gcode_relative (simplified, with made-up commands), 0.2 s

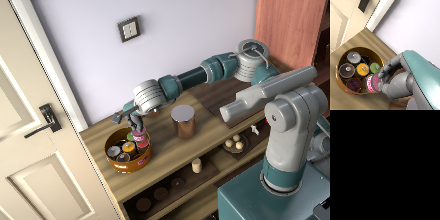R 523 130 164, 0 0 -100, 99 12 0, 6, tips 15 37 124, 24 57 125, 7 59 126, -10 42 58, -22 42 52. Base. Camera -173 320 900, 67 -28 -69, -51 -85 -14

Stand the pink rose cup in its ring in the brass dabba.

G91 G1 X1.2 Y17.6 Z-20.5 A0.0 B0.0 C0.7 S0.0
